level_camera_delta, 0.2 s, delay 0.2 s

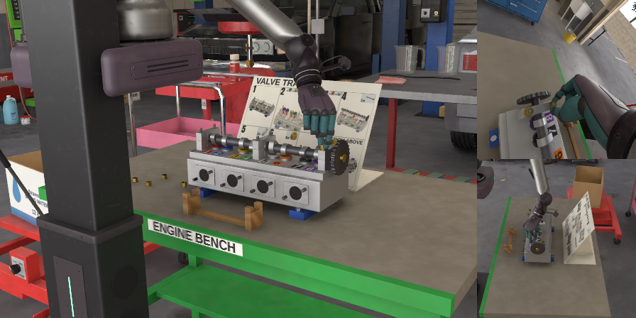R 186 326 1278, 0 100 0, 22 0 -98, 0, tips 14 36 124, 17 58 126, 7 45 63, -10 43 56, -22 42 51. Base. Camera 499, -1 27 96, 100 3 0

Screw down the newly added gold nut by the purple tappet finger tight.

R499500500500549500499t505530485i505469484m500500500r500500500l500500500 B500500500
